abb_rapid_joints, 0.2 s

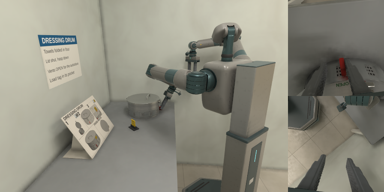R joints 130 45 -118 109 -64 83 -34, 547 -262 331, 0 0 -100, 100 0 0, 50. L joints 93 0 -119 83 -104 82 -42, 657 11 46, 29 37 -88, -77 63 1, 42. Torso joints 708. Base. Camera -567 997 667, 80 -52 -31, -56 -83 -4
T_ROB_R: MoveAbsJ [129.7,44.9,-118.3,109.3,-64.1,83.1,-33.9], vmax, fine, tool0;
T_ROB_R: g_MoveTo 49.8;
T_ROB_L: MoveAbsJ [93.0,-0.3,-118.5,83.2,-103.6,82.3,-42.0], vmax, fine, tool0;
T_ROB_L: g_MoveTo 42.4;
Set_torso [708.4];
Set_base [0.0,0.0,0.0];

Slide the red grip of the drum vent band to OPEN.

T_ROB_R: MoveAbsJ [129.7,44.8,-118.3,109.3,-64.0,83.1,-33.8], vmax, fine, tool0;
T_ROB_L: MoveAbsJ [92.5,-1.3,-118.0,80.0,-102.7,82.6,-42.0], vmax, fine, tool0;
T_ROB_L: g_MoveTo 42.3;
Set_base [0.0,0.1,0.0];
